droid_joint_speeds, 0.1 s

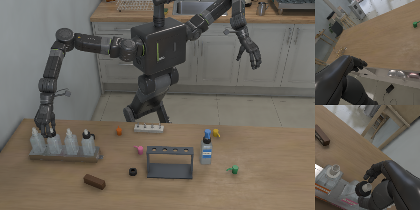R joints 67 128 -92 93 99 -32 8, 139 -742 1027, 0 0 -100, 74 -67 0, 41, tips 15 19 124, 24 75 125, 6 75 125, -10 39 64, -22 40 58. L joints -16 124 28 125 90 -54 58, 406 275 1188, 0 0 -100, -100 0 0, 96, tips 15 12 123, 21 -106 124, 4 -106 125, -13 -107 122, -28 -104 102. Torso joints 375. Base. Camera 1427 -980 2014, -68 45 -57, 57 82 -2

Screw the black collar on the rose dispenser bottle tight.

[0.82, -0.10, -0.14, -0.53, 0.80, -0.81, -2.05, 0.58, 0.000, 0.000, 0.000, 0.000, 0.000, 0.000, 0.000, 0.000, 0.000, 0.001, -0.001, 0.013, 0.000, 0.000, 0.000, -0.01, 0.00, 0.00, -0.01, 0.00, 0.00, 0.00, 0.00, 0.000, 0.000, 0.000, 0.000, 0.000, 0.000, 0.000, 0.000, 0.000, 0.000, 0.000, 0.000, 0.000, 0.000, 0.000, 0.000, 0.000, 0.000, 0.00]
